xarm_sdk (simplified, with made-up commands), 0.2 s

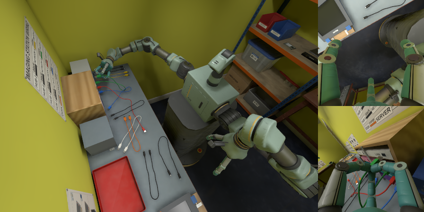R 559 -458 989, 64 77 0, 38 -32 -87, 2, tips 0 -8 133, 7 4 128, -8 7 133. L 270 334 1126, 0 0 -100, 0 -100 0, 142, tips 0 82 147, 71 -41 147, -71 -41 147. Base. Camera 630 328 1714, -34 -45 -82, -86 49 9
right.set_servo_cartesian([559.2, -458.3, 989.0, -90.0, -29.7, -39.6])
right.set_gripper_position(10)
right.move_thumb(0.0, -8.4, 132.6)
right.move_index(6.7, 4.1, 128.4)
right.move_middle(-7.7, 6.9, 133.1)
left.set_servo_cartesian([269.9, 333.6, 1125.9, -179.8, -0.1, 0.0])
left.set_gripper_position(850)
left.move_thumb(0.0, 82.0, 146.6)
left.move_index(71.1, -41.1, 146.5)
left.move_middle(-71.1, -41.0, 146.5)
base.move(0.0, 0.0, 0.0)

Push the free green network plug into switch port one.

right.set_servo_cartesian([563.4, -460.6, 988.1, -90.8, -30.8, -41.2])
right.set_gripper_position(0)
right.move_thumb(0.0, -2.0, 128.0)
right.move_index(3.9, 2.2, 126.9)
right.move_middle(1.2, -0.1, 125.7)
left.set_servo_cartesian([270.0, 333.6, 1125.8, -179.8, -0.1, 0.0])
